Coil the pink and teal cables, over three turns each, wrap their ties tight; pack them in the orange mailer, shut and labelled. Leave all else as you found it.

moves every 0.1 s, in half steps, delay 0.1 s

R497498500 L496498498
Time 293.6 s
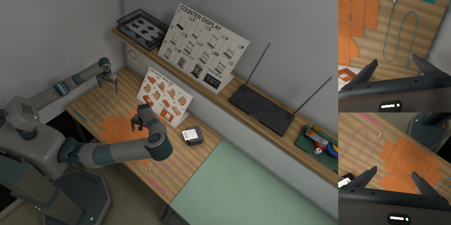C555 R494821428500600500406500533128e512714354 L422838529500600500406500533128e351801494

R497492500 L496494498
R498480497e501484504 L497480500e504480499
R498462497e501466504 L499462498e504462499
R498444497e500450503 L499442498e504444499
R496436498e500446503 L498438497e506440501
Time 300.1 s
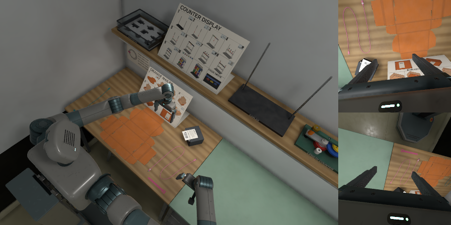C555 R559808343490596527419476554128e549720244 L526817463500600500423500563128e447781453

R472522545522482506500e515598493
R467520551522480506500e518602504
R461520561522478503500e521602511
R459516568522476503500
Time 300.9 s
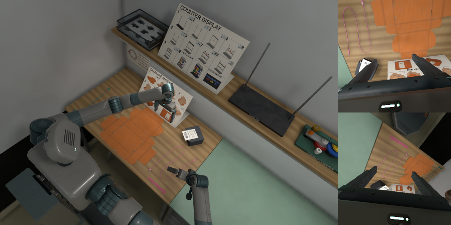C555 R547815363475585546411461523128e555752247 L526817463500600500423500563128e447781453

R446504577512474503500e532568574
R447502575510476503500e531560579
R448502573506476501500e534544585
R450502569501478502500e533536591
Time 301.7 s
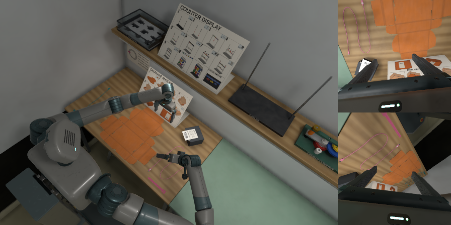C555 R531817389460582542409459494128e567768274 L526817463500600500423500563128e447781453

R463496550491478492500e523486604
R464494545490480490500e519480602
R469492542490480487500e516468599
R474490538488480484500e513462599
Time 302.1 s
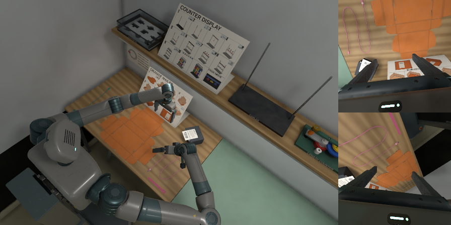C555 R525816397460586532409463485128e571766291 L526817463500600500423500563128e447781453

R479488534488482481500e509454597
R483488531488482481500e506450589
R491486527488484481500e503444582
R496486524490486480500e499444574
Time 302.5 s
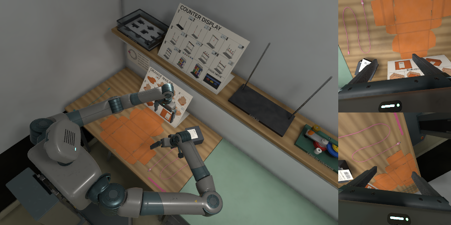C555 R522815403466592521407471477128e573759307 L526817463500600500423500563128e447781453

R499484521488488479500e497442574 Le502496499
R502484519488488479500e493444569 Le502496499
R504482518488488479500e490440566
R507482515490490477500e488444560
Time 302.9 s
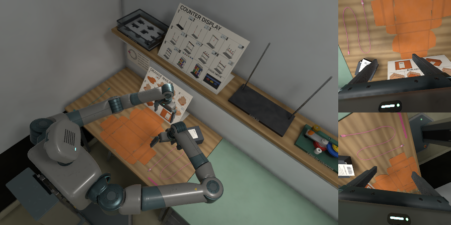C555 R523813407476596512406480471128e573748320 L526817463500600500423500563128e447781453

R509480511491492479500e488448550
R512480509492494481500e486450547
R513482507492494483500e487452538
R511482507492496483500e487456535
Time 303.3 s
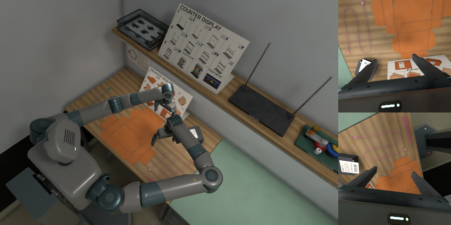C555 R525810409487599506406489467128e571739328 L526817463500600500423500563128e447781453

R511484507493496485500e486460534
R509484505495498486500e488468527
R508486504496498488500e490472520
R507488502497498490500e492480516
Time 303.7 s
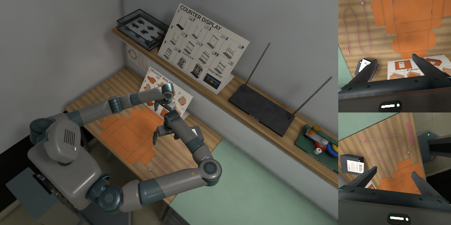C555 R527807410495600501406496466128e569731334 L526817463500600500423500563128e447781453

R504490502498498491500e492484516
R503492500
hold
hold
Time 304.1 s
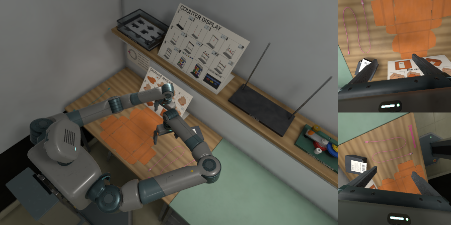C555 R528806411500600500406500465128e568728336 L526817463500600500423500563128e447781453

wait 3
R494496499
R493496501
hold
hold
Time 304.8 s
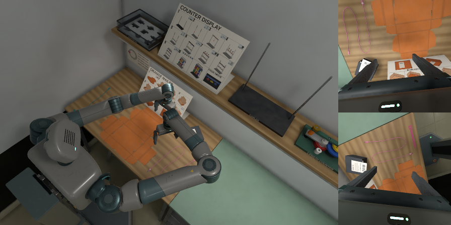C555 R528806411500600500406500465128e567727336 L526817463500600500423500563128e447781453

hold
L457512533500498500460e463500537
L418524567501498502460e417494575
L385536597501496502460e379482605
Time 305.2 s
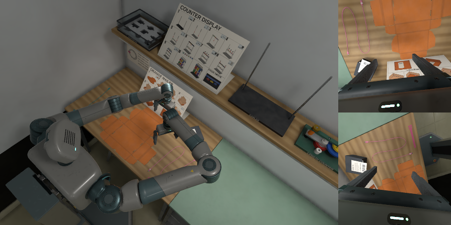C555 R528806411500600500406500465128e567727336 L523818465499600500422499563128e446781455

L376538602501496502500e369466605
L376540602e369454595
L378538597500496503500e378464575
R499498496 L381538598500496503460e387488553
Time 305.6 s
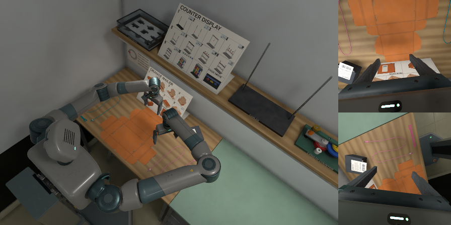C555 R528806411500600500406500465128e567727336 L503826483499600502421498561092e424777473

L381540598500496503472e397506537
L379540599501496502500e401514529
L379540599501496502500e407510524
L379538599502496503500
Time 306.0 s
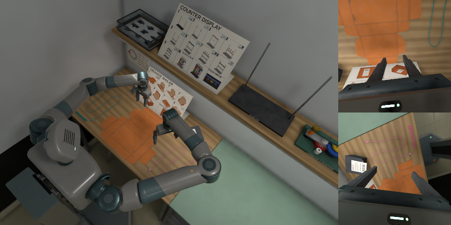C555 R528806411500600500406500465128e567727336 L483833500497600502420497560060e404776481

L382538599502496503500
L381540598502496503500
L381538598502496503500
L381538598502496503500
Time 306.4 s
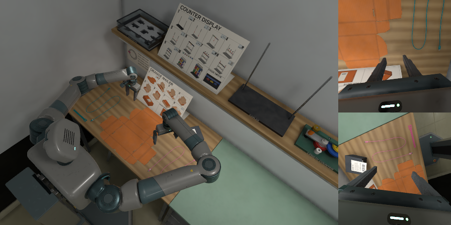C555 R528806411500600500406500465128e567727336 L463840518496600503418495558060e388777484

L381538598502496503500
L382538599502496503500e454494503
L382538599504496502500e463500501
L382538599504496502500e474504500
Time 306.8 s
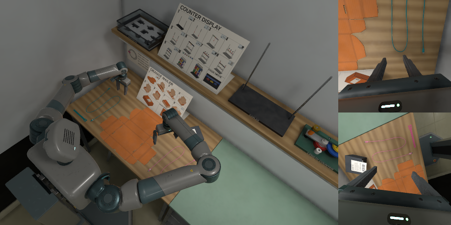C555 R528806411500600500406500465128e567727336 L442847536494600503417493556060e377778485

L383538597504496502500
L383538597
L389536592504496502500
L422524563
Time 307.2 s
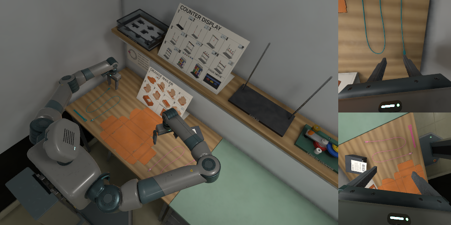C555 R528806411500600500406500465128e567727336 L422854553493600504416492554060e372778485

L461510531
hold
L500496497501500502500
hold
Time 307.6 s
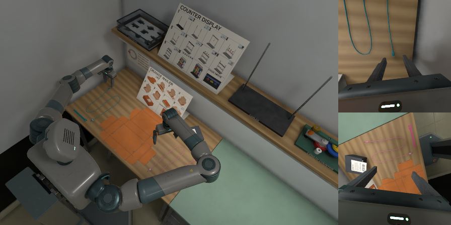C555 R528806411500600500406500465128e567727336 L415857560493600505416491553060e373778485

hold
hold
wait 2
L501496494
L499494493
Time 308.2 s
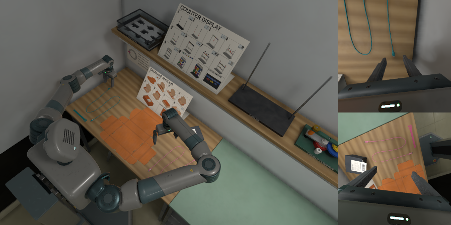C555 R528806411500600500406500465128e567727336 L415857560492600505416491553060e374778485

hold
hold
hold
L500514497500500500466
L500534497
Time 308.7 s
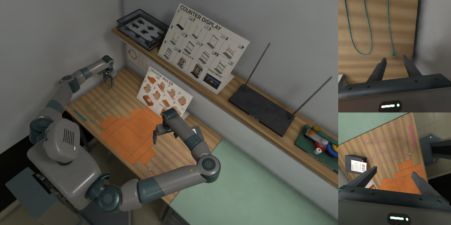C555 R528806411500600500406500465128e567727336 L415856559492600505416491553060e373778485

L500550497501500502500
L500552500
L499542498
L500530497
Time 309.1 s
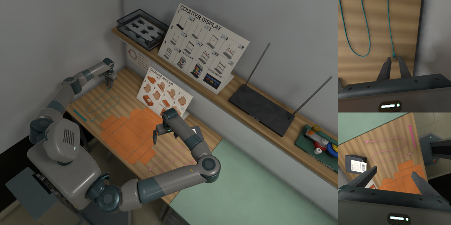C555 R528806411500600500406500465128e567727336 L415864560492600505416490553026e377781484

L498516497
hold
L499500496
L501498494500500500474
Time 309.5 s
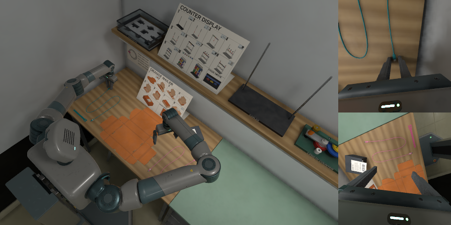C555 R528806411500600500406500465128e567727336 L415868560492600505416490553026e379783484

hold
hold
hold
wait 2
R497484502515480506500 L506448485
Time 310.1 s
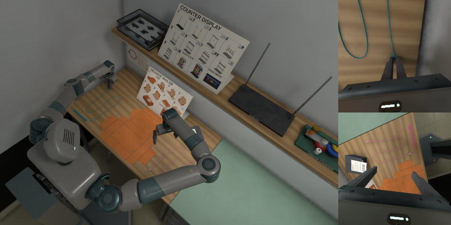C555 R528806411500600500406500465128e567727336 L415868560491600505416490553010e379783484

R492470506531462511500 L513402472e449464512
R489458509545446516500 L525366450502502499500e430454514
R485452507549442515500 L535364427498504497500e439456510
R485452509551440516500 L547380405496504495500e451470505
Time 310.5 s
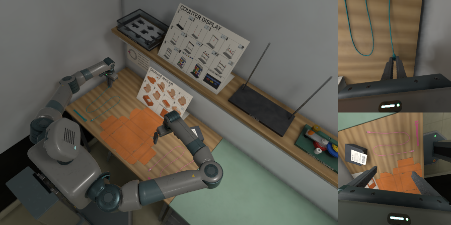C555 R527802412494599514414501449128e570729327 L417856557491599506416490553010e370779485

R481456512551440516500 L555400391495506496500e464478503
R477458513550440519500 L562418381495506496500e476486501
R474460512550438519500 L566428373495506496500
R472460509550438519500 L568432369495504496500
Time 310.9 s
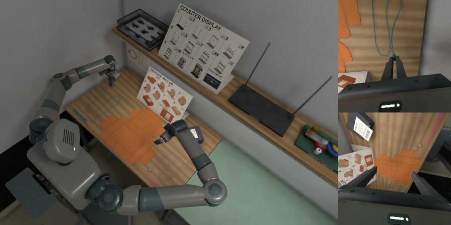C555 R524794414475590537437514424128e573736311 L426838539494600505417492556010e361774486

R472462509552440518460 L568436366495504496500
R471464508552442515460 L569434367495506496500e522488506
R469466509555446513460 L570434369495506496500e529468511
R463468514563454506460 L568428373495506496500e535442516
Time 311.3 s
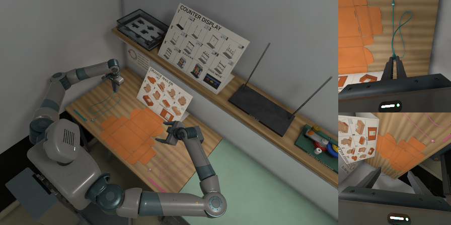C555 R519788416451573548465534413088e573746302 L437827517496600504419494558010e361773486

R456470519571464500460 L567422377e542424518
R447470526576472497482e494564477 L565416378496502498500e551422516
R437470529578476495500 L566412380496502498500e561420513
R427470537578478495500 L567410382496502498500e573414509
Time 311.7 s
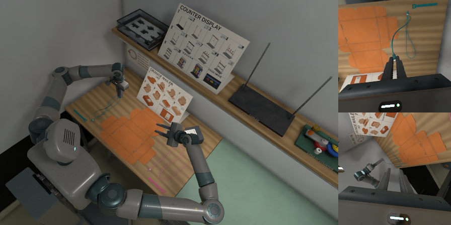C555 R512783420437551559485566426030e573757297 L449814496498600503421496561010e367762489

R420472540578478495500 L567410384496502498500e576414507
R415474541578478495500 L567410384496502498500e578410500
R411476542578478495500 L565408386e586414494
R409480543570480496500 L567406387499502498500e591416487
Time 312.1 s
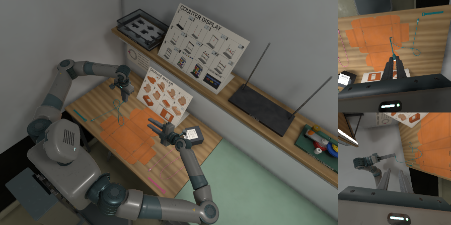C555 R499778427430525567496592462030e571772300 L461800477499600502421498562010e379747490

R407486547559484497500 L565406388499502498500e591408480
R406492555539488498500 L566406390498504497500e592406471
R411494562 L563408395
R434496549 L545432424
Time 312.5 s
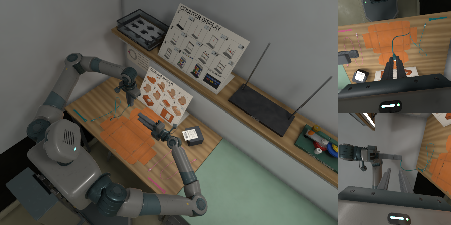C555 R484776435423502564500600497030e563792314 L472784457499600501422499563010e394731486

L522464460
R488500507500502500500
L498498497
hold
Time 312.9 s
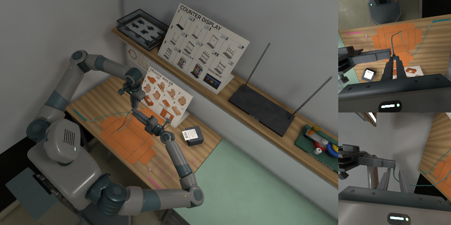C555 R476776441422501563500600500030e562794323 L478775448500600500423500563010e403724483

hold
hold
R499498498 L497500500
R500498497 L496500501
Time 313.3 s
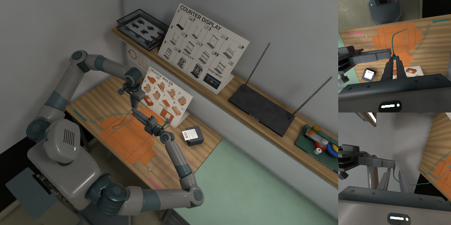C555 R476776441423500563500600500030e562794323 L478775448500600500423500563010e402724483

L496500501
hold
hold
hold
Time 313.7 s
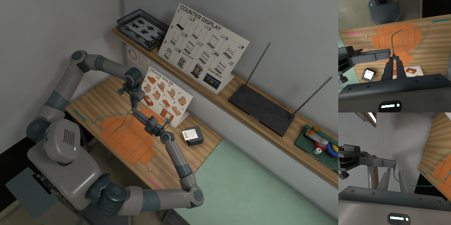C555 R476776441423500564500600500030e562794323 L478775448500600500423500563010e402724483

hold
hold
hold
R477498516
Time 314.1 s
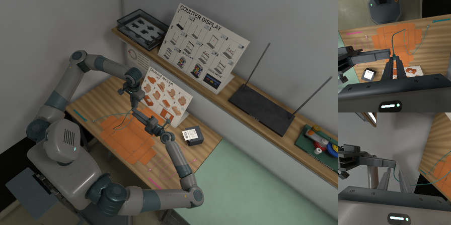C555 R476776441423500564500600500030e562794323 L478776448500600500423500563010e402724483

R458498530e494490551
R447498539
R450500537
R459498529
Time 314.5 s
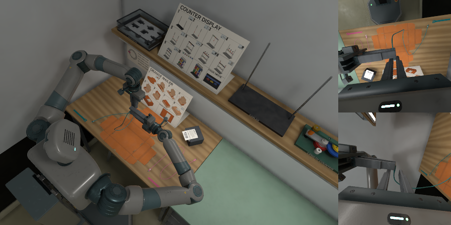C555 R471776445423500563500600500030e561793329 L478775448500600500423500563010e402724483

R470498521
R482498509
hold
R496498498
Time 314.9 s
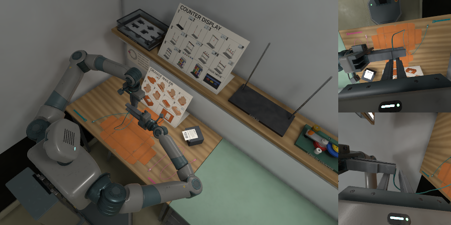C555 R466776450423500563500600500030e560791335 L478775448500600500423500563010e402724483

hold
hold
R497498500500500500470
hold
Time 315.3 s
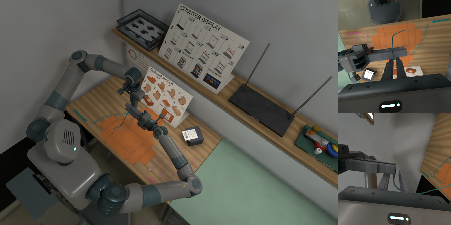C555 R466776450423500563500600500030e560791335 L478775448500600500423500563010e402724483

hold
hold
hold
hold
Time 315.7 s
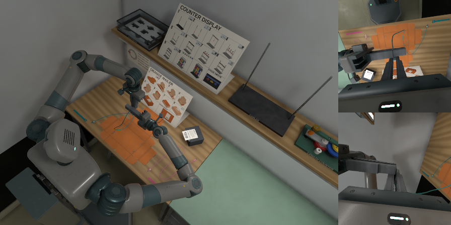C555 R466776450423501564501600500006e560791335 L478776448500600501423500563010e402724483

hold
B493496500
B482489499
B468481499
